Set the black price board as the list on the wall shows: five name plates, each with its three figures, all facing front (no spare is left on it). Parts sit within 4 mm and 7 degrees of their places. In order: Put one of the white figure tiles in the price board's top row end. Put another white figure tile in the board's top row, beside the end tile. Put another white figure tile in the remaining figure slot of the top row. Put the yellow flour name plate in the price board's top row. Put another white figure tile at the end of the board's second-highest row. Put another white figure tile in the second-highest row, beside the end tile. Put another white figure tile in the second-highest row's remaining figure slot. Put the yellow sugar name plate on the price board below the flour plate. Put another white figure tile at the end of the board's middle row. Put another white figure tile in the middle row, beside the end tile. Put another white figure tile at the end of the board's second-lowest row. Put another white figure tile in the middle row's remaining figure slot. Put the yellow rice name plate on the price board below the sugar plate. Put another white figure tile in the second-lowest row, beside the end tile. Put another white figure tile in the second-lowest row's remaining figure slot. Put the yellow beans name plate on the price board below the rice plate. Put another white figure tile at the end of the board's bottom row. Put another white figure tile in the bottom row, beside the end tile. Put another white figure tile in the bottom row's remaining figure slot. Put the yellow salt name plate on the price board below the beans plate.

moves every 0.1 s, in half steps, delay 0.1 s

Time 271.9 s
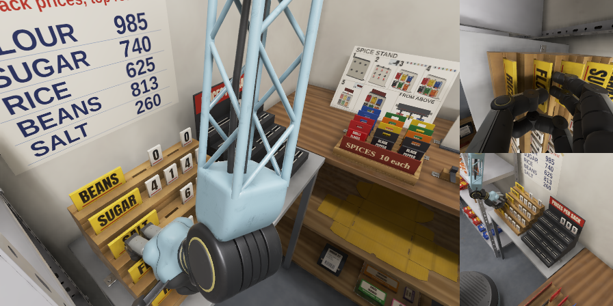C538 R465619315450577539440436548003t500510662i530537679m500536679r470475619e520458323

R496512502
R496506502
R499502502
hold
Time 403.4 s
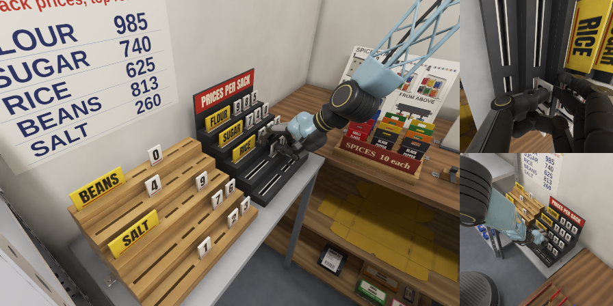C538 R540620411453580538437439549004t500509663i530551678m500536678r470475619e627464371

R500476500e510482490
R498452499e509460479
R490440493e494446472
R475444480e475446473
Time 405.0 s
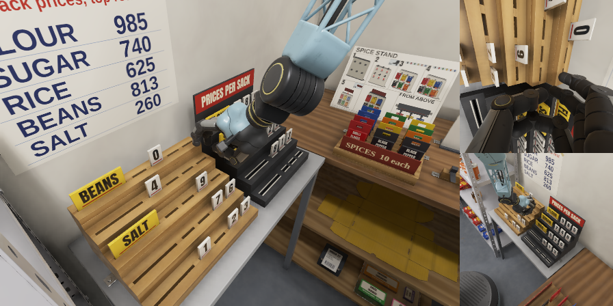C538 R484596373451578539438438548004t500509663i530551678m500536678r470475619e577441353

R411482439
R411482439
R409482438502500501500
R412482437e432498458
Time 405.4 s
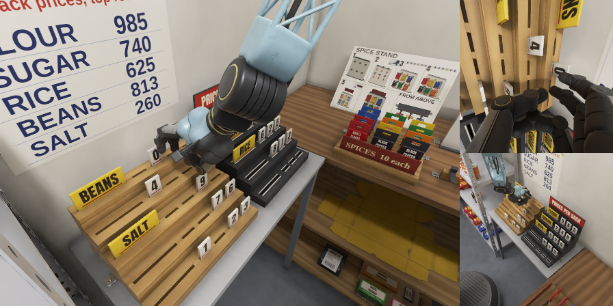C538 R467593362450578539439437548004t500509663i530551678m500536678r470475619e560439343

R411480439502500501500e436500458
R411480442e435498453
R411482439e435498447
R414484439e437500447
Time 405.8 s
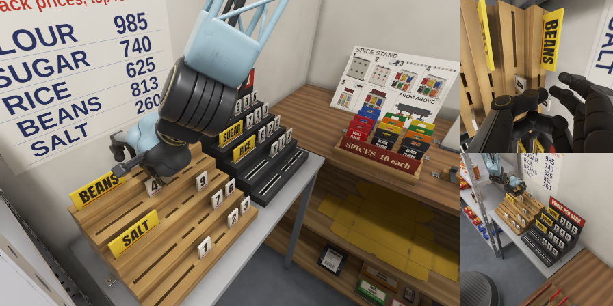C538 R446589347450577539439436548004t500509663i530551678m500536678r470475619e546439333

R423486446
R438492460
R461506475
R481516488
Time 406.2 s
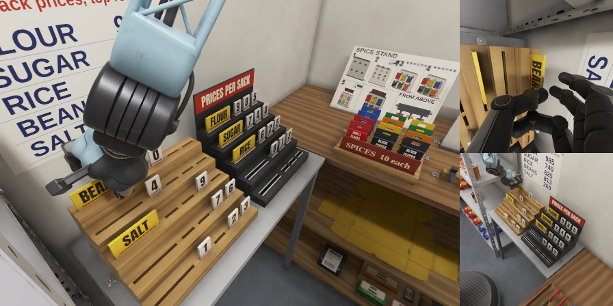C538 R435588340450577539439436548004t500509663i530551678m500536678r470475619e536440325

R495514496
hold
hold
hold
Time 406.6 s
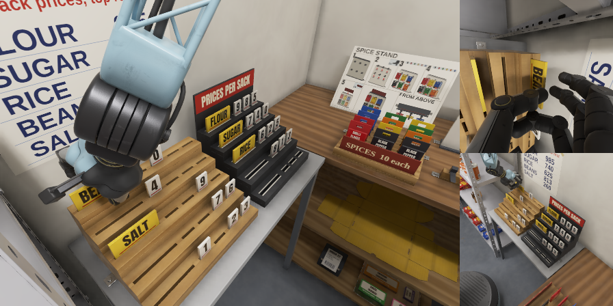C538 R434589339450577539440436548004t500509663i530551678m500536678r470475619e535442326

hold
hold
hold
hold
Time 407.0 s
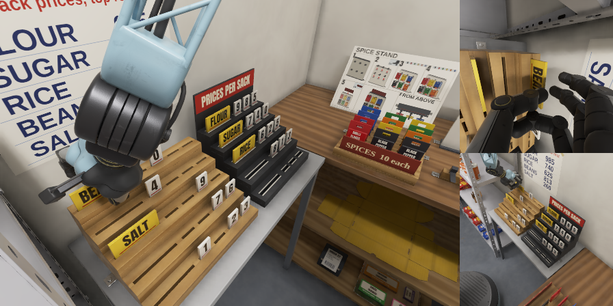C538 R434589339450577539440436548004t500509663i530551678m500536678r470475619e535442326

hold
R500510500
R500520500
R500524500
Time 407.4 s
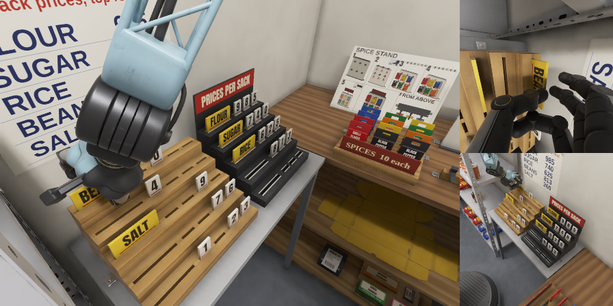C538 R434592339450577539440436548004t500509663i530551678m500536678r470475619e534444327

R499520502
R498516503
R496512505
R498506503
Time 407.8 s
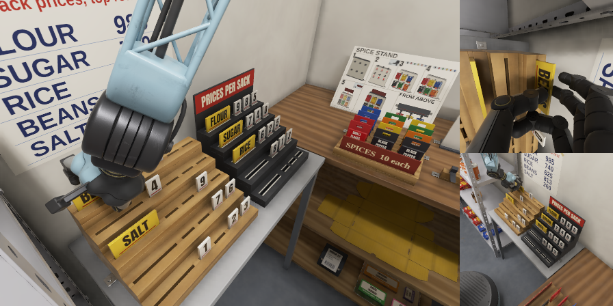C538 R434595340450577539440436548004t500509663i530551678m500536678r470475619e532447328

hold
R500500500
hold
Rm500497501
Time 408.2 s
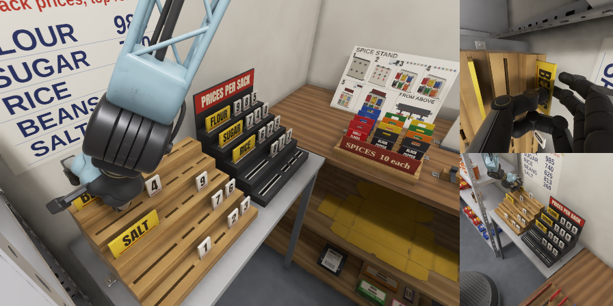C538 R434595340450577539440436548004t500509663i530551678m500536678r470475619e532447328

hold
hold
Rm500496500
Rm500496500
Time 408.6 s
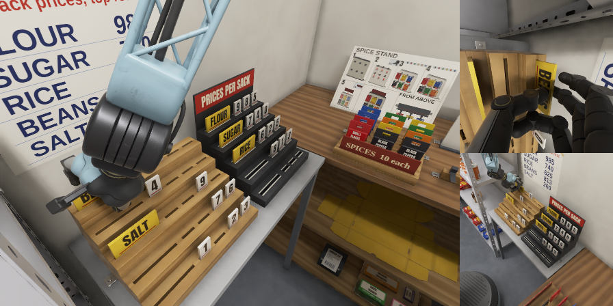C538 R434595340450577539440436548000t500509663i530551678m500533679r470475619e532447328

Rm500496500
Rt500499501m500496500
hold
Rt500498502
Rt500498502m500497500
Rt500498502
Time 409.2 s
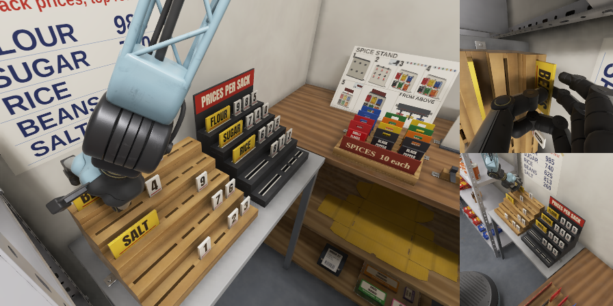C538 R434595340450577539440436548000t500508664i530551678m500530680r470475619e532447328

hold
hold
Rt500502498m500496500
Rt500503497m500494499
Rt500503496
hold
hold
Rt500502500
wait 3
R500484500t500498501
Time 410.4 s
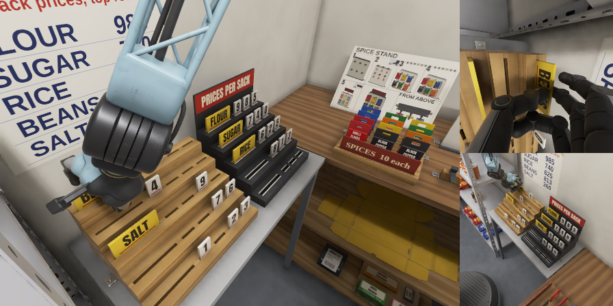C538 R434595340450577539440436548000t500510663i530551678m500530680r470475619e532447328

R501464498t500497502e518474493
R512444497t500496503e531456486
R530436498e541444479
R557446511t500499502e556444490
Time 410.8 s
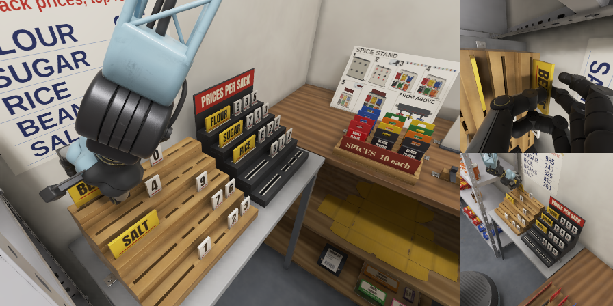C538 R436585340450577539440436548000t500507665i530551678m500528680r470475619e538439325

R581466529499500502500t500501500e567454508
R595492548e568472530
R596510556500500500500e565490543
R594520558501500498500e563500549
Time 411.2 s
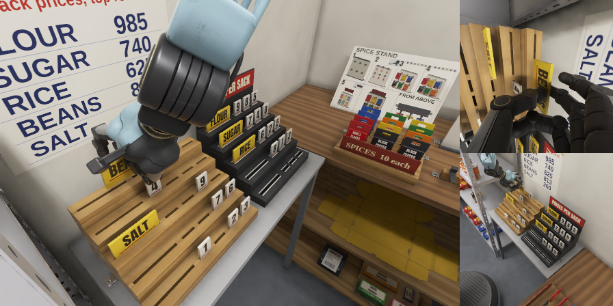C538 R455582348449577539440436548000t500507665i530551678m500528680r470475619e552432330

R595524558e563504549
R594522558501500498500e565504547
R594522558501500496500e565506543
R594520558501502496500
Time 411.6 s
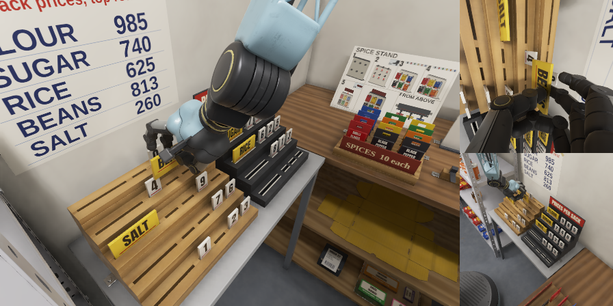C538 R475587360450577540439436547000t500506665i530551678m500528680r470475619e566433340

R596520556
R593520556502500497500
R593522556502500497500
R593522556502502497500e576514536
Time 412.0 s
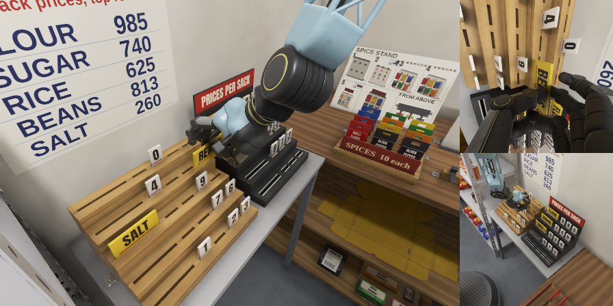C538 R495591372452578541438437546000t500506665i530551678m500528680r470475619e581435348

R597522557501502496500
R597522557
R591524555501500498500
R585538553
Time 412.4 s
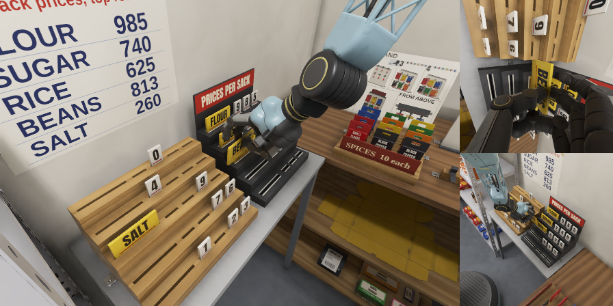C538 R515596384454578542437438546000t500506665i530551678m500528680r470475619e598438354

R575554547e572554548
R548566529e547566551
R521568511e517568546
R503556500e499554534
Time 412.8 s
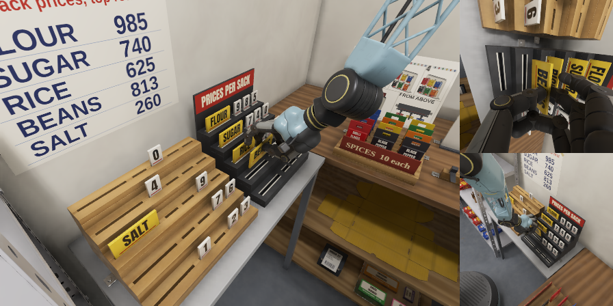C538 R526609391454578542437438546000t500506665i530551678m500528680r470475619e608451364

R498538499e496538522
R500518500
hold
R498498499
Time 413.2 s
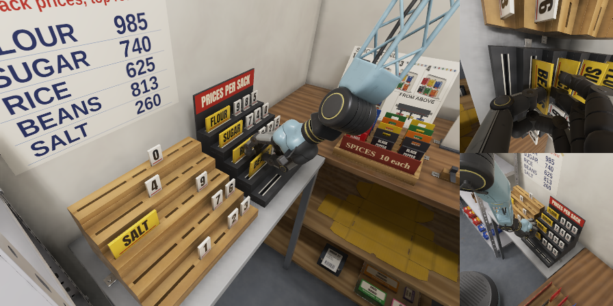C538 R526614391454578542437438546000t500506665i530551678m500528680r470475619e608456367

hold
hold
hold
R500498500500500497500
R499494502495500494500
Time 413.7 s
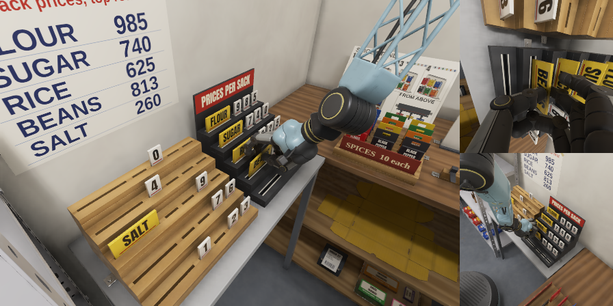C538 R526614391454578542437438546000t500506665i530551678m500528680r470475619e607455367

R495494504495500494500
R495502504
R495508504
R495510504
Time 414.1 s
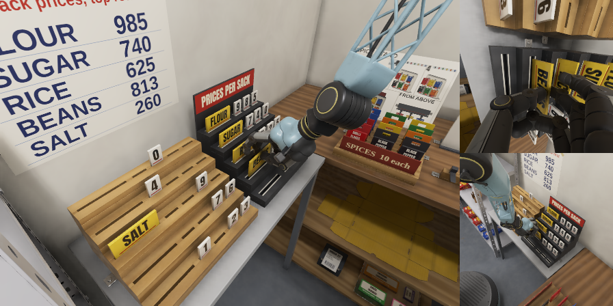C538 R525615392457581540435441548000t500506665i530551678m500528680r470475619e603453366

R494508501
R497508498
R498506496
R498504493
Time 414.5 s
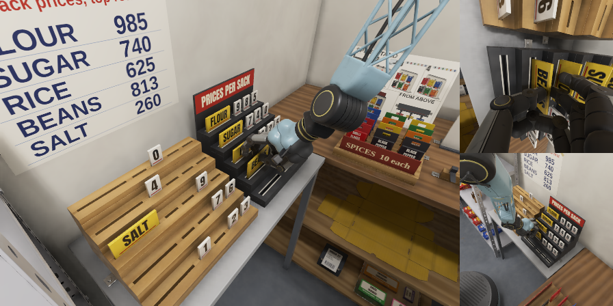C538 R525616392457581540435441548000t500507665i530551678m500528680r470475619e602455367

R496504495
R498506499496500502500
R500510503495500504500
R502510504495500504500
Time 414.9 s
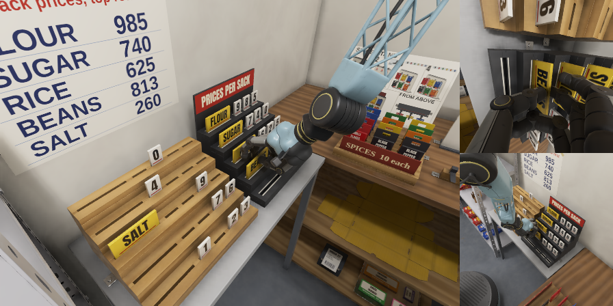C538 R524618391456581538435442549000t500507665i530551678m500528680r470475619e603457368

R502508504496500505500
R500508503498498503500
R503508502498498503500
R502504501499500502500
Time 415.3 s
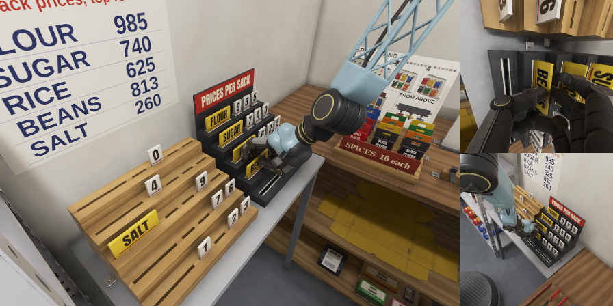C538 R524620392454581536436441550000t500507665i530551678m500528680r470475619e607460370

hold
R498500499
hold
Rt500503497m500504500
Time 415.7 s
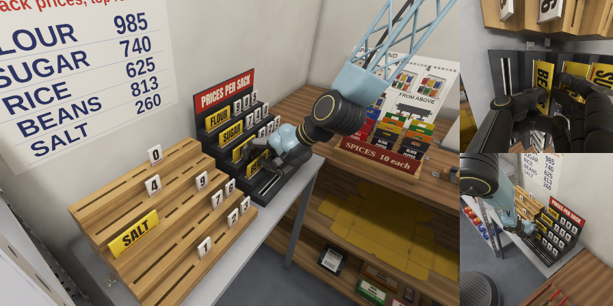C538 R524620392454581536437441550000t500507665i530551678m500528680r470475619e607460370

Rt500504496
Rt500505495m500504500
R500500500t500505496m500504500
Rt500501499
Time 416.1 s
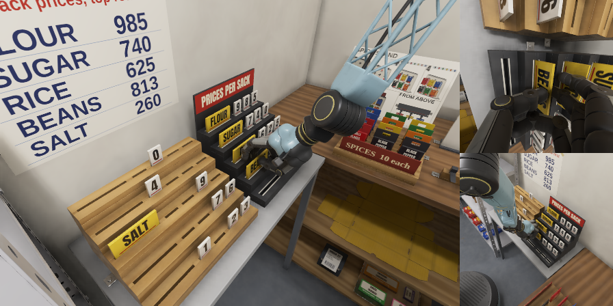C538 R524620392454581536437441550000t500510661i530551678m500532680r470475619e607460370

Rt500499501m500502500
Rt500498502
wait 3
R500478500
R498456499
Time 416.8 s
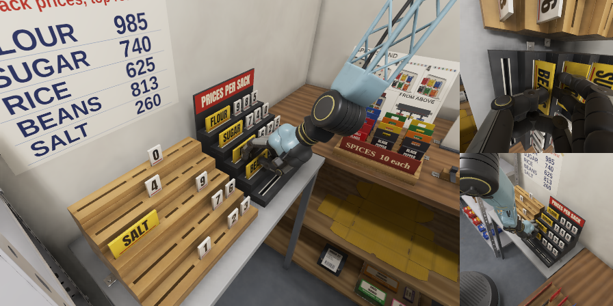C538 R524619392454581536437441550001t500510662i530551678m500534680r470475619e607459369

R492442497m500501499e498446470
R479444491m500502499e486448469
R454450485e457454467
R428454475m500501499e434456464
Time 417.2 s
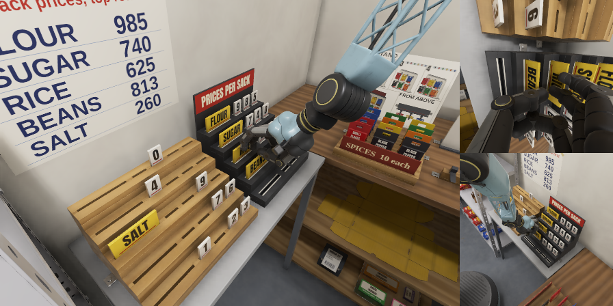C538 R521608391454581536437441550002t500510662i530551678m500535679r470475619e603448362

R413460469e422466467
R409468468502500501500e419474471
R409472468502500504500e424482471
R407472466502500504500e429486471
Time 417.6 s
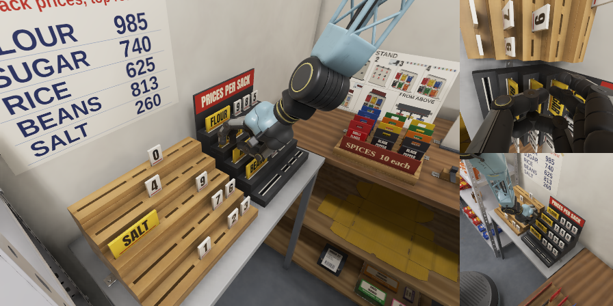C538 R503600385453580537437440550003t500510662i530551678m500536678r470475619e587442356

R407472466503500502500
R410472466505498504500
R409472468504498505500
R410470469502500504500
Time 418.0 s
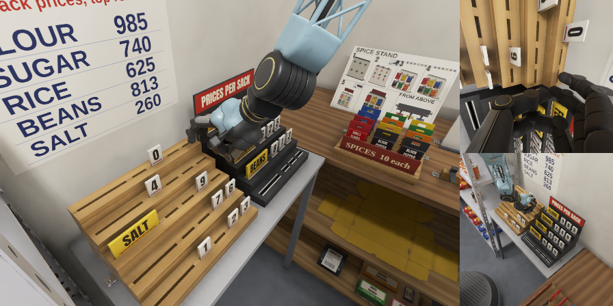C538 R483594377451578538438438548003t500510662i530551678m500536678r470475619e572439349

R409472468e434490462
R410474466502500501500e436492461
R422480470e442494463
R437486477502500501500e452498468
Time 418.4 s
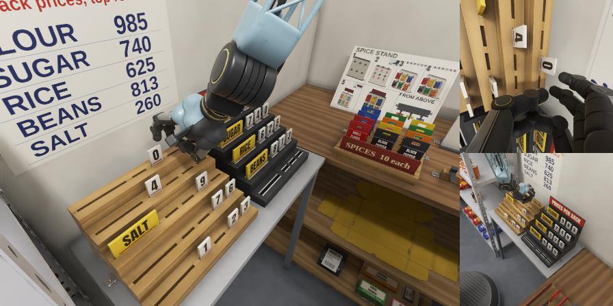C538 R464589371450577539439436548003t500510662i530551678m500536678r470475619e559437340

R460500487e468508486
R480512493e482514501
R494512498e494512508
Re499506504
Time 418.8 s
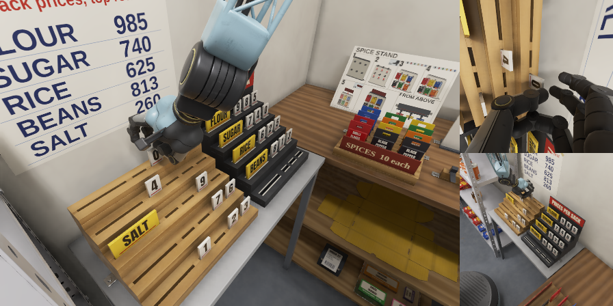C538 R457589368449577539440436548003t500510662i530551678m500536678r470475619e554439339

hold
hold
R502510501
R502520501
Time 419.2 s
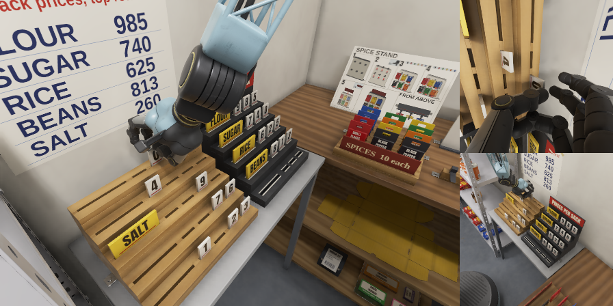C538 R457590368449577539440436547003t500510662i530551678m500536678r470475619e554439339

R500524500
R498520499
R497516500
R496512502
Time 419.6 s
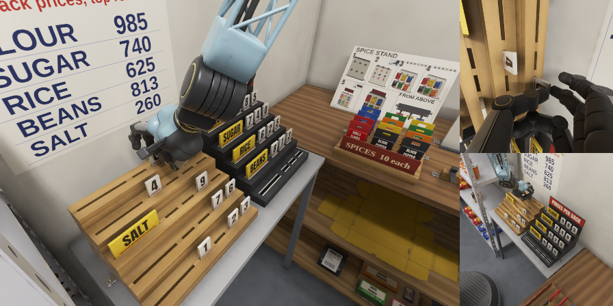C538 R457594368449577539440436548003t500510662i530551678m500536678r470475619e552443342

R498506503
hold
hold
hold
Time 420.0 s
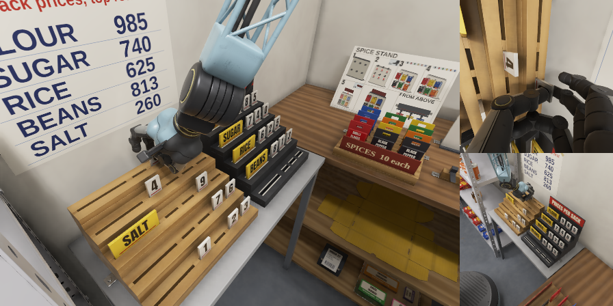C538 R456595368449577539440436548002t500510662i530551678m500536678r470475619e552444342

Rm500497501
R500500500
hold
Rm500496500
Rm500496500
Rm500496500
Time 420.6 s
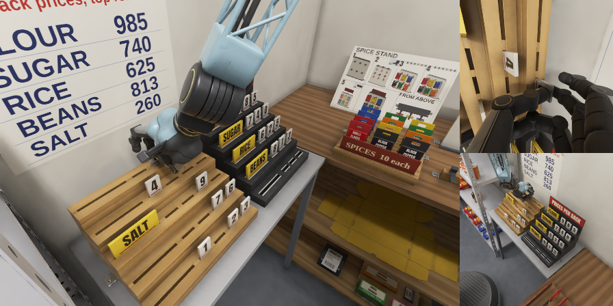C538 R456595368449577539440436548000t500510662i530551678m500532679r470475619e552444342

Rt500498501m500496500
Rt500497503m500495500
Rt500497503
hold
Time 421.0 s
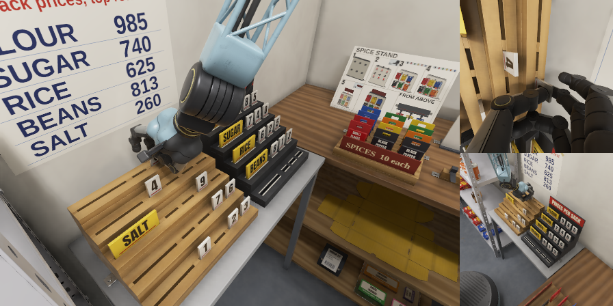C538 R456595368449577539440436547000t500508664i530551678m500530680r470475619e552444342

Rt500498502
hold
R500498500
R500484500
R500466500
R506446495
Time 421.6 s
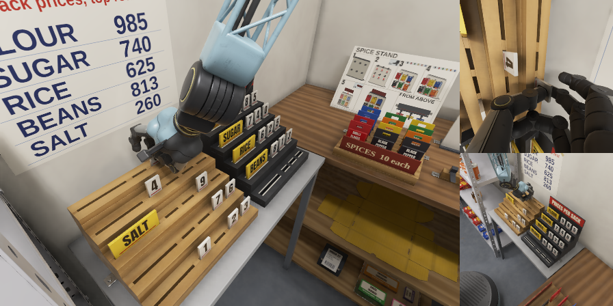C538 R456593369449577539440436547000t500507665i530551678m500529680r470475619e553441340

R519436492
R544438501
R572450515e572452492
R590482531e580478524
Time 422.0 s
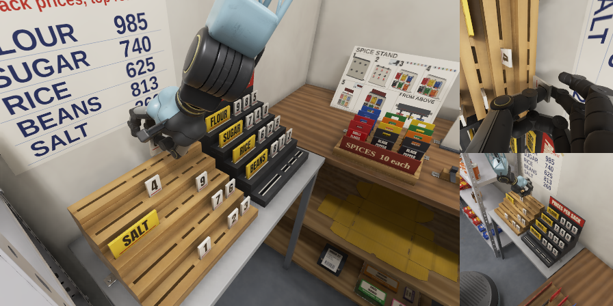C538 R463581368449577540440436547000t500506666i530551678m500529680r470475619e562429334

R594512539
R593530544
R594534545501500498500
R594532545502500497500
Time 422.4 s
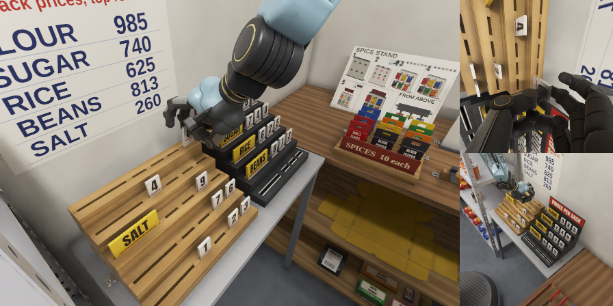C538 R485584378450577540440436547000t500506666i530551678m500529680r470475619e578431344

R594532542504500495500
R593534544505500494500e560520534
R593534544505502494500
R593532544505502494500
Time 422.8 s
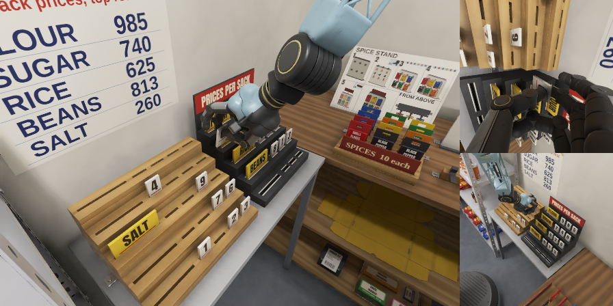C538 R503590386452577542437437545000t500506666i530551678m500529680r470475619e591435351

R591532542505502494500
R594532542506502492500
R594532545506502492500e559520522
R593532544506500492500e563524523
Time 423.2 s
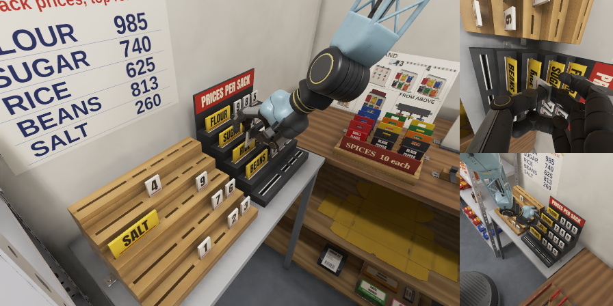C538 R525598396457578546434438543000t500506666i530551678m500529680r470475619e603439356

R595532543505500494500e560524521
R594532542505502494500e559522518
R591532542504502495500e563526516
R593532544504500495500
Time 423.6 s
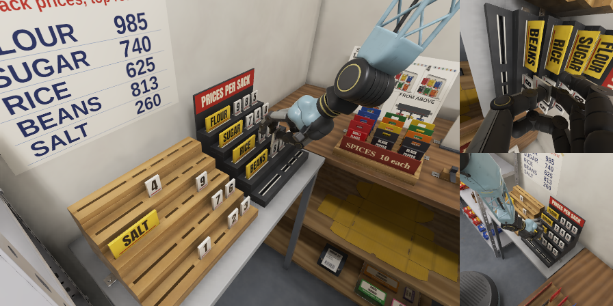C538 R542604404460578548432440542000t500506666i530551678m500529680r470475619e616445360

R594532545502500497500
R591536545
R583542543
R555550537
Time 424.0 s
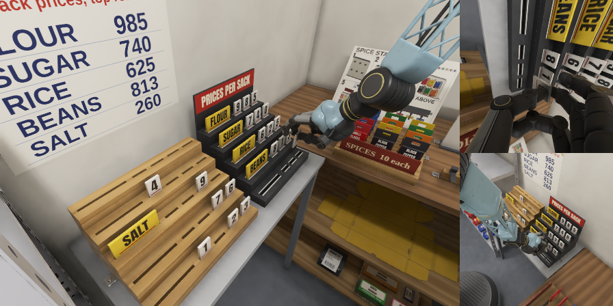C538 R562611414462578549431440541000t500506666i530551678m500529680r470475619e632452363

R524552531
R501544518501500498500
R491532511e495532519
R492516504e497518510
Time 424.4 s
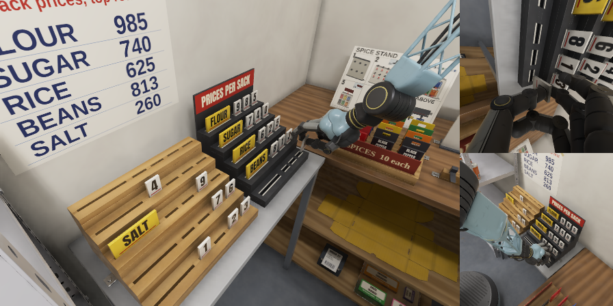C538 R566622420462578549431440540000t500506666i530551678m500529680r470475619e634462368

Re499506504
hold
hold
hold
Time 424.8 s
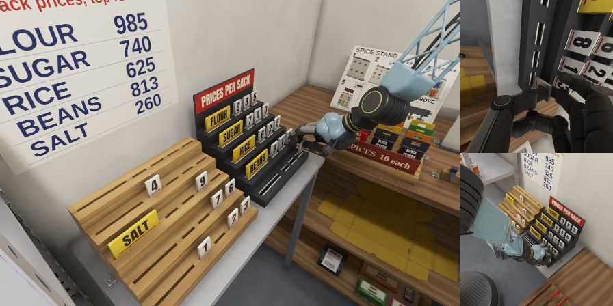C538 R566623420462578550431440541000t500506666i530551678m500529680r470475619e634463368

R500498500498502496500
R497496500496502489500
R493500502
R493506502
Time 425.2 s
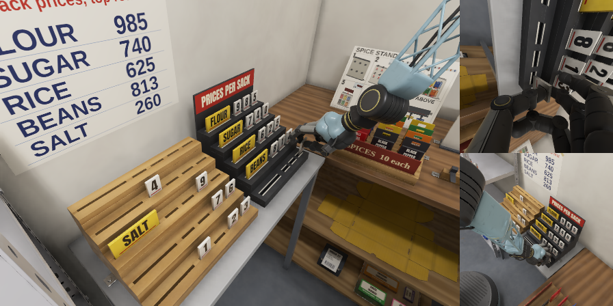C538 R565623420466580549428444542000t500506666i530551678m500529680r470475619e627459368

R498510503
R496508502
R494508498
R496506495
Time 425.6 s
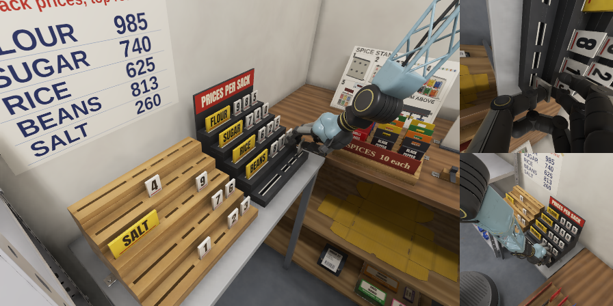C538 R565624421466581549428445542000t500506666i530551678m500529680r470475619e626461369

R498504496
R497502498
R500504500494500505500
R504506505487500510500
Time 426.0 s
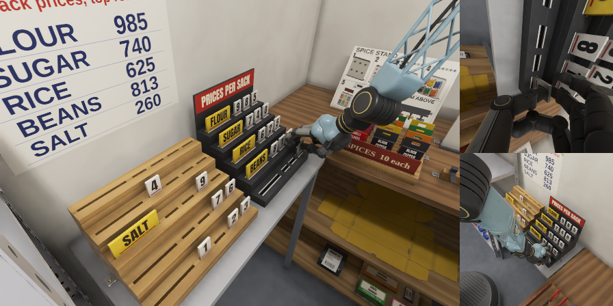C538 R564625420466581548428445542000t500506666i530551678m500529680r470475619e627462369

R508506509483500512500
R505506509486498512500
R504506508486498512500
R504510505490500510500
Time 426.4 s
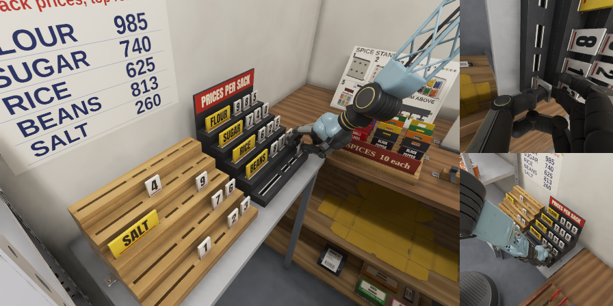C538 R565627421458583538433444549000t500506666i530551678m500529680r470475619e640467369

R504510505494500505500
hold
hold
hold
